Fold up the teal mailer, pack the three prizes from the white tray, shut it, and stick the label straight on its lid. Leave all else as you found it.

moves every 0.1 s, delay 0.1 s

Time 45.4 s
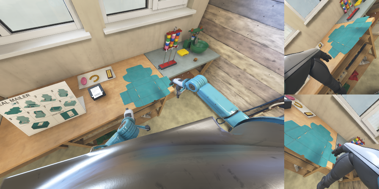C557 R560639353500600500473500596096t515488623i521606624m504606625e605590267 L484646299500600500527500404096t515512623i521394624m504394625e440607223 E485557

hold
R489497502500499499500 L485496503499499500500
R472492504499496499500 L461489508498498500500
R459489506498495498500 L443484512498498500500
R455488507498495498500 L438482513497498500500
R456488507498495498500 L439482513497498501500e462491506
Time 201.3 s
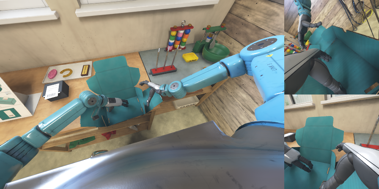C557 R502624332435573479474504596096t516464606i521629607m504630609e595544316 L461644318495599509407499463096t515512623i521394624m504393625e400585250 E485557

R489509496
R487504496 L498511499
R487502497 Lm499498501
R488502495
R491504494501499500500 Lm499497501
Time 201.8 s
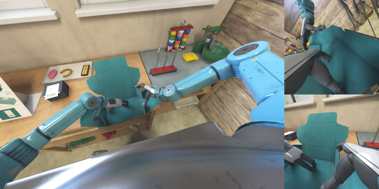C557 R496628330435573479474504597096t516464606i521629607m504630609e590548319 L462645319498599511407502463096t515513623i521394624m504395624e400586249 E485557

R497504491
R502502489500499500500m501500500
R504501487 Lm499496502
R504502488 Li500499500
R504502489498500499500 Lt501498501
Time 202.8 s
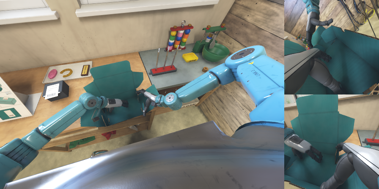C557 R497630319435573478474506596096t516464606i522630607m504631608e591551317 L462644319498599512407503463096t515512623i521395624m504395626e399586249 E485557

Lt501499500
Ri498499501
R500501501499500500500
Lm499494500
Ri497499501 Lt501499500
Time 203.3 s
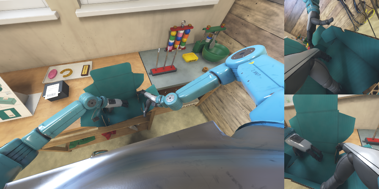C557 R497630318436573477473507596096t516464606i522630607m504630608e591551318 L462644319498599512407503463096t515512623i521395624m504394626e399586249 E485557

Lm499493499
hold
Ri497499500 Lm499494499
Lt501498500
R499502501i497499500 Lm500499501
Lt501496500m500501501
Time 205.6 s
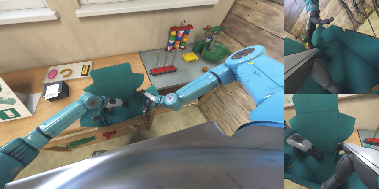C557 R497630318436573477473506596096t516464606i521630607m504630608e590551317 L462645319497599511407501463096t515511622i522396625m504394625e400586250 E485557

hold
Li500495498
Lm501510502
Li500494498
hold
Ri496500500m502500501 Li500498499
Li500501500
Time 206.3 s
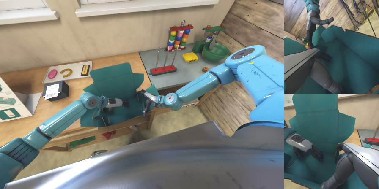C557 R497630318436573477473507596096t516464606i521630607m504630608e590551317 L462644319497599511407502463096t515511622i521392623m504394625e400586250 E485557

Lt500495502i500503501m501509502
Lt500485503i500507502m500509500
R500503501 Lt500480502i500512502m500512500
R500504501i496499500 L497495498t500482502i500516501
L497470498m500514501
L498446501t500488500i500512500m500512500
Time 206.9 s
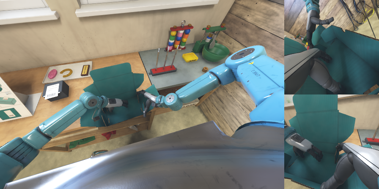C557 R497630318436573477473506596096t516464606i522630607m504631608e591551317 L461644318496599510407500463081t515499624i521403625m504403625e399585250 E485557

R500502501 L497436500t500491500i500512500m500512500
Ri494499501 L487441497t500497500i500505500m500512500
L473450491t500497500i500505500m500505500
Rm502499500 L459464484t500502500i500501500m500501500
L449478478t501486498i500511499m500503499
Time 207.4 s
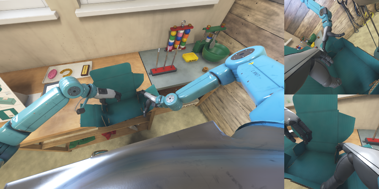C557 R497630318436573477473506596096t516464606i522630607m504631609e591551317 L456615316495599510407499463054t515488625i521418625m504419625e390575250 E485557

Ri494499500 L445490474t500499500i500502500m500502500
Ri493499500 L444497471t500493500i500505500m500504500
L445504471501499494500t500504500i500497500m500501500
Rm502499500 L446510473503499486500i500498500
Ri493498500 L450516478506498478500m500499500
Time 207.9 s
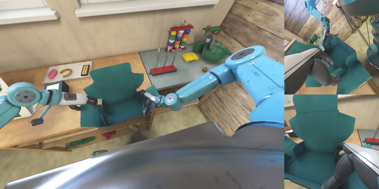C557 R497630318436573477473506596096t516464606i522630607m504631608e591551317 L428609302499599510407503463043t515482624i521424625m504422625e374561227 E485557

L457520485509496473500t500502500
L461524490510495469500
L463525492511496467500
L468531493512496470500e526552505
L481545495509497478500e534558518
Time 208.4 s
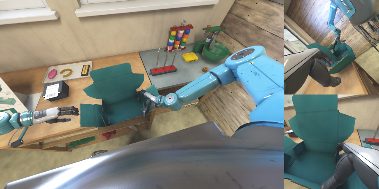C557 R497630318436573477473506596096t516464606i521629607m504630608e591551317 L407619294544586526423551461048t515485624i521421625m504421625e375563212 E485557

L495548497505498486500
L503530500
Ri494499501m503500501 L503509502500501499500
hold
L501500501
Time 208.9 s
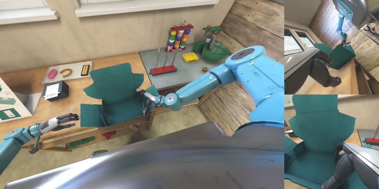C557 R497630318436573477473506596096t516464606i521629607m503630608e591551317 L402634293561571535439571465049t515485624i521421625m504421625e386581219 E485557

hold
Rm504499501
hold
L501501501
hold
Ri493499499
hold
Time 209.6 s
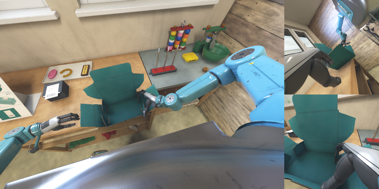C557 R497630318436573477473506596096t516464606i522629607m504630608e591551317 L403635293561571535438570465049t515485624i521421625m504421625e386582220 E485557

Rm504500500
hold
Ri493500500 L506500502
L513499505
L518497507
L520493509500502500500
L520489510499504502500
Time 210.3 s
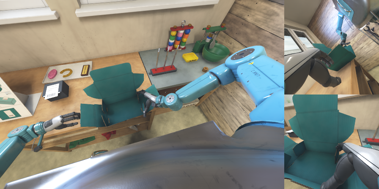C557 R497630318436573477473506596096t516464606i522630607m504631608e591551317 L407634295561571535438570465049t515485624i521421625m504421625e387582218 E485557

L519485510498505504500
L518484510496506507500
L518483511495506510500e488484505
Ri492499500m504499501 L519484511494506513500
L519485509494505515500
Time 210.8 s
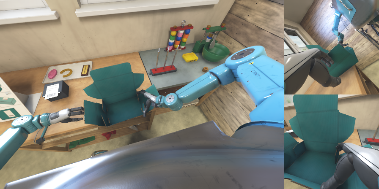C557 R497630318436573477473506596096t516464606i522630607m504631608e591551317 L417627300556579525428562467049t515485624i521421625m504421625e383578219 E485557

L519487507495502514500
L519489505496501511500
L514493503497500506500
Ri492498500
L501500501500500500500
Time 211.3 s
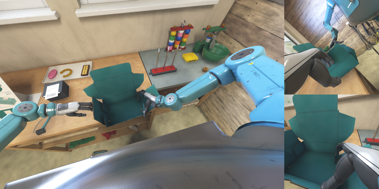C557 R497630318436573477473506596096t516464606i521630607m504631608e591551317 L426621303539591516416542466049t515485624i521421625m504421625e379572222 E485557

hold
Rm505499501
R500503500
R501502499497500499500
R501502497496499499500 Lm500500501
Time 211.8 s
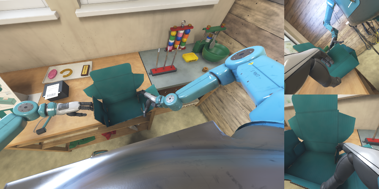C557 R497630318436573478473506596096t516464606i522629607m504630608e591551317 L426621303539591516416542466049t515485624i521421625m504421625e379572222 E485557

R502503497m505499500
R502505497499499500500i492499499
R502508498504499501500
R501510500508499503500i492500499
R501512501510499504500
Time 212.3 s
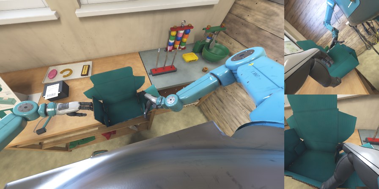C557 R498631317436573478471504596096t516464606i521629607m504630608e591552316 L426621303539591516416542466049t515485624i521421625m504421626e379572222 E485557

R500510501508499504500 Lm500500499
R500508502505500502500t497501501i492500500m505499501
Rt495502502 Lm500499499
hold
Rm505498502
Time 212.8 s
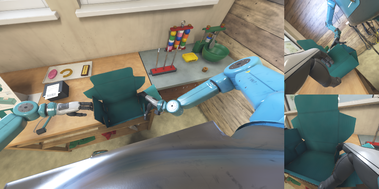C557 R498634317433572485470493595096t522462605i521630607m504631607e593558314 L426621303539591516416542466048t515485624i521421625m504422625e379572222 E485557

Rt491503502i495497502m503497503
R499505505t492508507i499491507m501492507
R499503507501501500500t493513510i500486511m500487510
R499503508t493513510i500486510m500486510 Lm500499501
R499503508501501501500t493513509i499492505m500491506
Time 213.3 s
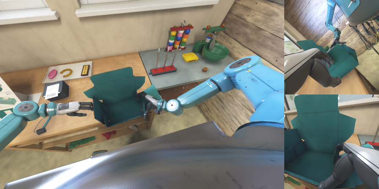C557 R498633317433573484471494595096t522464608i522626611m504626613e593557314 L426621303539591516416542466049t515485624i521421625m504421625e379572222 E485557

R500504507t493512508i498492505m500494504
R500504507502501501500t492512507
R500504508t492506504i498495502m500499500
R500504508502501500500t492501499i498496501
R501505506502501500500m501501499 Lm500501500
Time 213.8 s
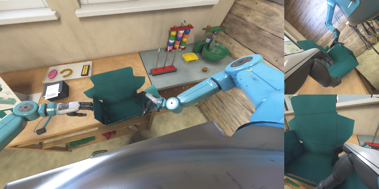C557 R498632320432572485472493596096t524472614i523617618m503615620e593556314 L426621303539591516416542466049t515485624i521421625m504421626e379572222 E485557

hold
R501505503t493504502i498496502m501497502
hold
Lm500500499
Rt493504502i498495503m500497502
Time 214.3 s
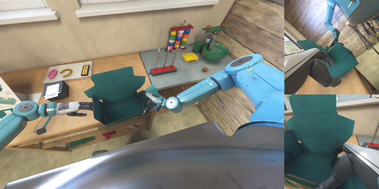C557 R498632321433573486473493596096t522474614i523614619m504614620e593556314 L426621303539591516416542466049t515485624i521421625m504422626e379572222 E485557

hold
Rt496503502m500497502
Rt499503502i497494503m501496502 Lm500499500
Rt500503502 L503500499500500501500
Rt500504502i497494503m501496502 L511498497499499503500
